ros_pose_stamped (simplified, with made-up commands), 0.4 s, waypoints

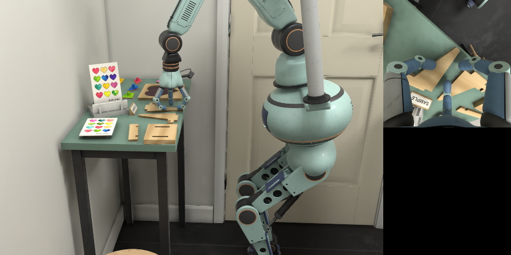R 394 113 15, 1 -2 -100, -22 98 -2, 47, tips 0 -31 133, 27 16 132, -27 16 132. Camera 124 1626 586, 12 -91 -39, -99 -12 -1
pose: {position: {x: 0.3936, y: 0.1128, z: 0.0145}, orientation: {x: -0.110, y: 0.994, z: -0.010, w: 0.004}}
gripper: {position: 0.0469}
thumb: {thumb_x: 0.0000, thumb_y: -0.0315, thumb_z: 0.1328}
index: {index_x: 0.0271, index_y: 0.0159, index_z: 0.1324}
middle: {middle_x: -0.0271, middle_y: 0.0159, middle_z: 0.1324}

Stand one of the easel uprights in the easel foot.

pose: {position: {x: 0.3941, y: 0.1089, z: 0.0105}, orientation: {x: -0.117, y: 0.993, z: -0.010, w: 0.005}}
gripper: {position: 0.0467}
thumb: {thumb_x: 0.0000, thumb_y: -0.0314, thumb_z: 0.1328}
index: {index_x: 0.0274, index_y: 0.0160, index_z: 0.1327}
middle: {middle_x: -0.0275, middle_y: 0.0160, middle_z: 0.1327}
